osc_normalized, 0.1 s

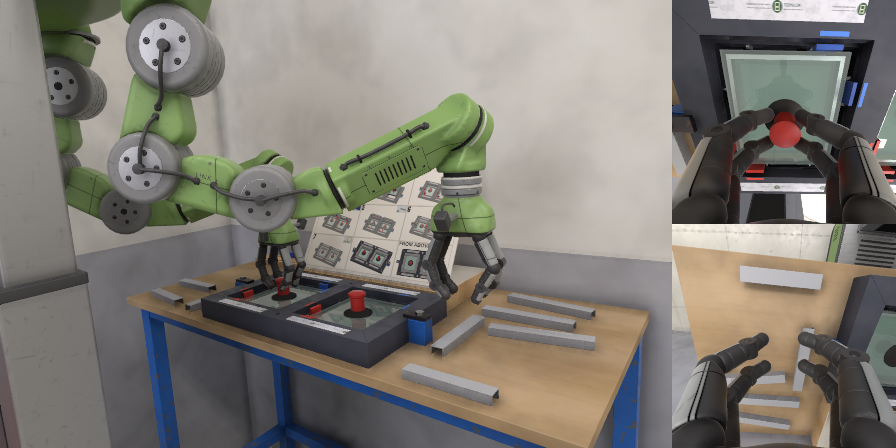R 340 -508 121, 0 0 -100, -12 99 0, 32, tips 18 -24 147, 18 24 146, -18 24 147, -18 -24 147. L 374 -54 62, 0 0 -100, 0 -100 0, 22, tips 18 19 146, 18 -19 146, -18 -19 146, -18 18 146. Base. Camera -318 -818 351, 75 64 -16, 64 -76 -7

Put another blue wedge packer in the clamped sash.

[0.000, 0.000, 0.000, 0.000, 0.000, 0.000, 0.50, 0.000, 0.000, 0.000, 0.000, 0.000, 0.000, 0.000, 0.000, 0.000, 0.000, 0.000, 0.000, 0.000, -0.001, -0.002, 0.000, 0.000, 0.000, 0.78, 0.000, -0.008, -0.001, 0.000, 0.010, -0.001, 0.000, 0.013, -0.001, 0.000, -0.010, -0.001, 0.000, 0.000, 0.000]
